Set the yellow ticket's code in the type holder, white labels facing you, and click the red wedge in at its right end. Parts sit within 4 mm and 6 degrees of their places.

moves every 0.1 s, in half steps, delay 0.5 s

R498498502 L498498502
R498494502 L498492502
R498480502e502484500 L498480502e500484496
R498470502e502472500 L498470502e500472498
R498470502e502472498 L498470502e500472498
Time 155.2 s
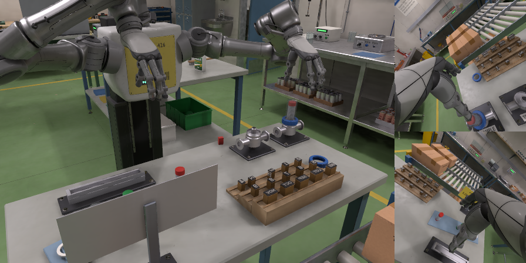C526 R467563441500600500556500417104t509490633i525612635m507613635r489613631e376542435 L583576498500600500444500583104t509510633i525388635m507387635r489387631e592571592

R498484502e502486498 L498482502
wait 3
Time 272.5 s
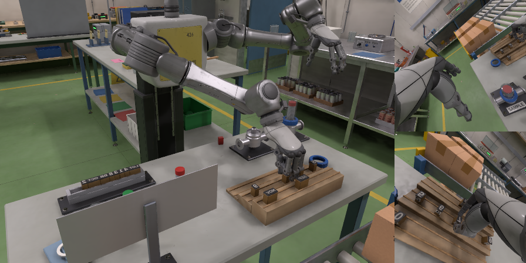C526 R562624432500600500553500415012t515530634i516571636m507547580r489544571e462546465 L611570525500600500444500583104t509510633i525388635m507387635r489387631e620565620

Rt501512496i502488495m500500497r500500497
Rt502516495i503485494m500500496
R498486500t501515495r500500497
R498466500t501516495m500500497r500500497
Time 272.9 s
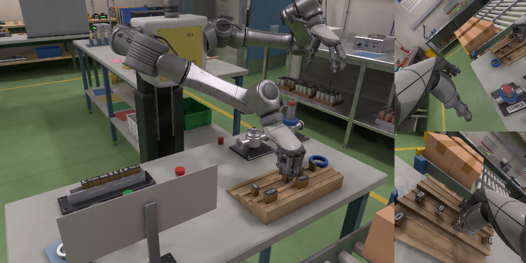C526 R562624432500600500553500415006t516534635i517566636m507547580r489544571e462546465 L611570525500600500444500583104t509510633i525388635m507387635r489387631e620565620

R492440500t502515495m500500497r500500497
R484418501t501515496m500500497r500500497e486448501
R462418498t501515496m500500497r500501497e466444496
R432436495t501515496m500500497r500501497e437452489
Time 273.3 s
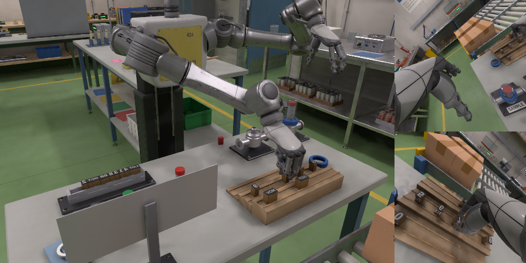C526 R562624432500600500553500415005t516534634i517564635m507547578r489544569e462546465 L611570525500600500444500583104t509510633i525388635m507387635r489387631e620565620

R407460491t502515495m500500497r500501497
R395484489t502515495m500500497
R391496489t502515495m500500497r500501498
R391500491e408494493
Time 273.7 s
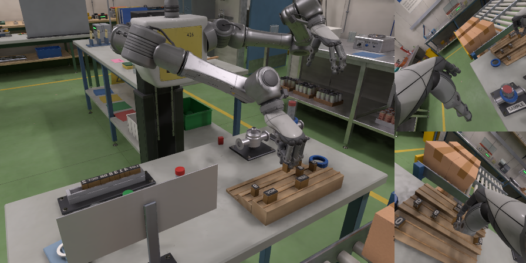C526 R560612432500600500553500415004t516535634i518564635m507547574r489544565e459538464 L611571525500600500444500583104t509510633i525388635m507387635r489387631e620565620

R393500491502502500500t502515496m500501498r500502499e408492499
R393500491e408492505
R391502491e408494511
R391502491
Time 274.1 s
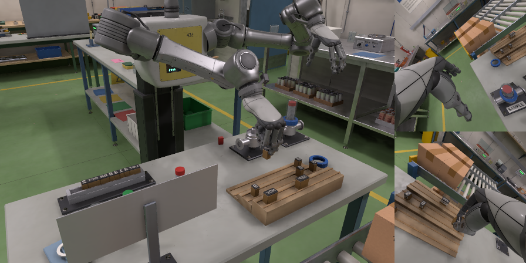C526 R545603431500600499553499415004t516535634i518564635m507547571r489545562e441530461 L611570525500600500444500583104t509510633i525388635m507387635r489387631e620565620

R393500489
R393500489
R393498491
R396498493e420492534
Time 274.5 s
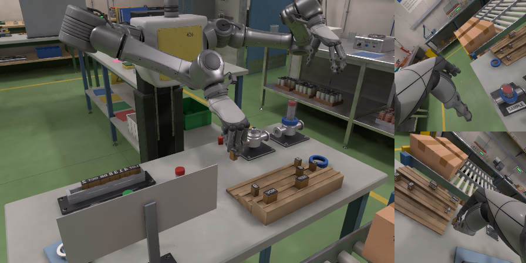C526 R522602429501600500553499415005t516535634i518564635m507548568r489547560e419528461 L611570525500600500444500583104t509510633i525388635m507387635r489387631e620565620

R395500491e426492538
R395500491500502502500e426494542
R395500491e428496546
R395498491e430496550
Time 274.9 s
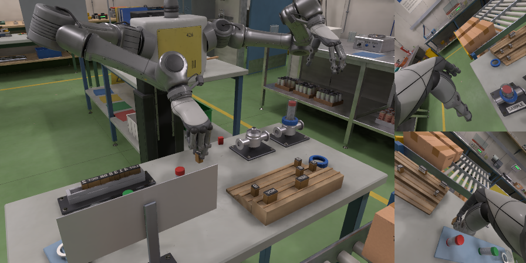C526 R496603426501600500553500415005t516535634i518564635m507548568r489547560e397527466 L611570525500600500444500583104t509510633i525388635m507387635r489387631e620565620

R395498491e437496551
R395498491
R395498491
R396500493
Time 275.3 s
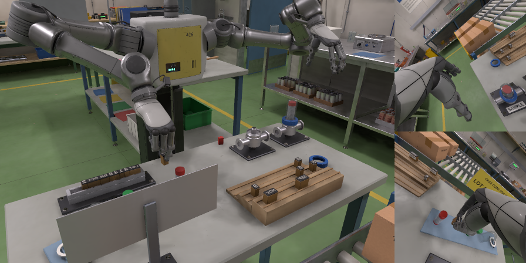C526 R473603424500600500552500415005t516535634i518564635m507548568r489547560e378526475 L611570525500600500444500583104t509510633i525388635m507387635r489387631e620565620

R396500493
R396500493
R404512493
R416534496
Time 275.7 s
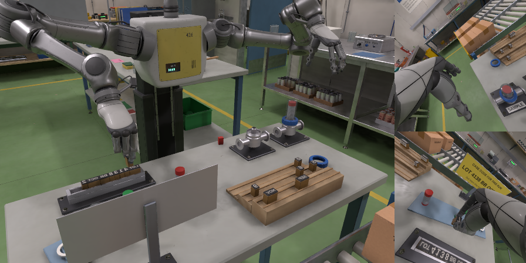C526 R450603422500600500552500415005t516535634i518564635m507548568r489547560e363525488 L611570525500600500444500583104t509510633i525388635m507387635r489387631e620565620

R442550499
R476558503
R500550506
R504534506
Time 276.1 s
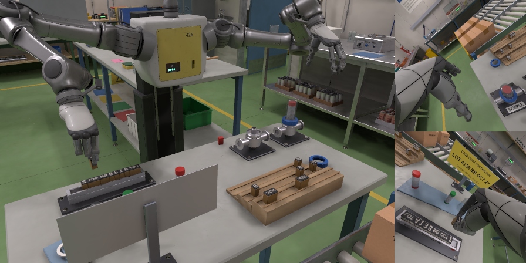C526 R426603420500600500552500415005t516535634i518564635m507548568r489547560e352525501 L611570525500600500444500583104t509510633i525388635m507387635r489387631e620565620

R502518506
R502504504
hold
hold
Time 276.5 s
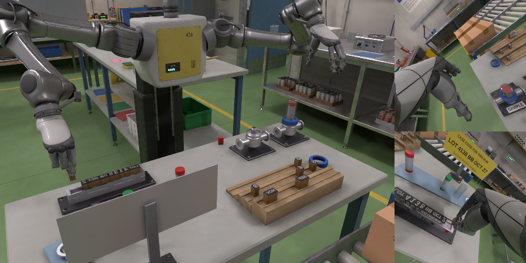C526 R414612419500600500552500415005t516535634i518564635m507548568r489547560e350526504 L611570525500600500444500583104t509510633i525388635m507387635r489387631e620565620

R500498502
R502500502500502500500
R504504504500506500500
R506506506498508500500
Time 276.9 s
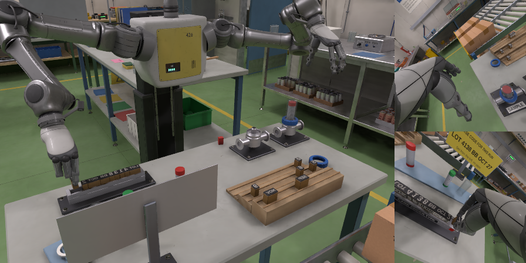C526 R414619420500600500552500415005t516535634i518564635m507548568r489547560e351526502 L611570525500600500444500583104t509510633i525388635m507387635r489387631e620565620

R506508506t504515495
R504508504
R502508504
R502508504
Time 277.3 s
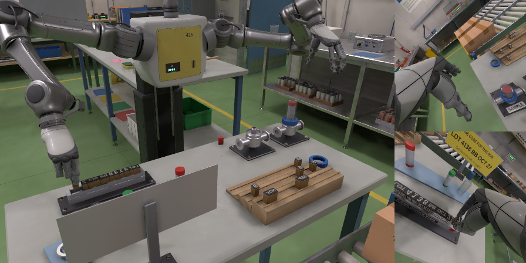C526 R415619420500600500551500414005t516535634i518564635m507548568r489547560e351526501 L611570525500600500444500583104t509510633i525388635m507387635r489387631e620565620

R502508504
R502506504t504515496
R504504506t504515496
Rt504515496
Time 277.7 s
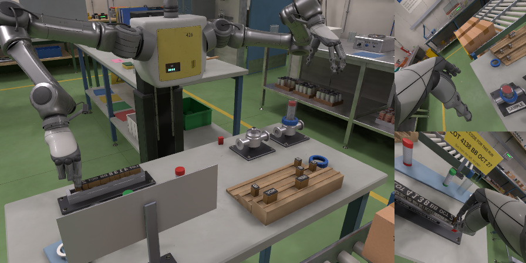C526 R416622420500600500548500412005t516535634i518564635m507548568r489547560e352527500 L611570525500600500444500583104t509510633i525388635m507387635r489387631e620565620

R502500504t504515495
Rt504515495
Rt504515495
Rt504515496i501486496
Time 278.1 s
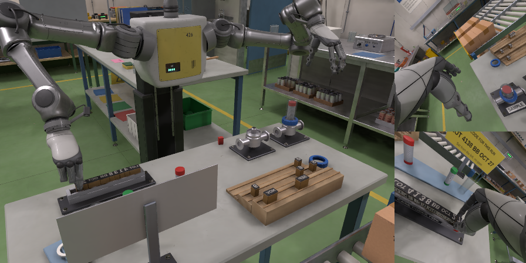C526 R416623421500600500548500412005t516535634i518564635m507548568r489547560e352528499 L611570525500600500444500583104t509510633i525388635m507387635r489387631e620565620

Rt504515496
Rt505515496
Rt502508498i501492498
Rt500501500i500499500
Rt500499500i500500499
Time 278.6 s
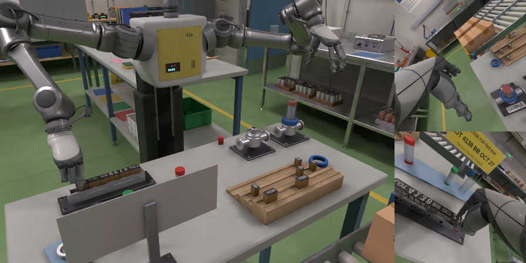C526 R416624421500600499548500412005t516535634i518564635m507548568r489547560e352528499 L611570525500600500444500583104t509510633i525388635m507387635r489387631e620565620

Ri500501499
Rt500500499
Rt500499499i500501500
Rt499496499i500504500
Rt499495500i500506500m500499505r500498505
Rt500497500i500504500m500499504r500497507
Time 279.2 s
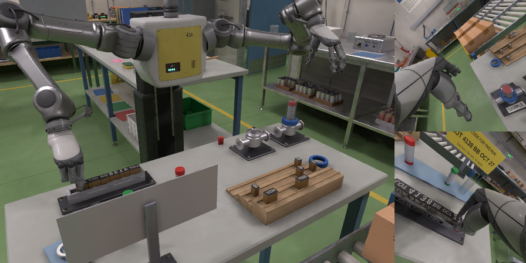C526 R417624421500600499548500413007t516534635i517565636m507548567r489547560e352528499 L611570525500600500444500583104t509510633i525388635m507387635r489387631e620565620

Rt500500501m500499508r500497507
R500488502r500499506
R500466502t500501500r500499504
R511448513500494500500m499500502r500500503
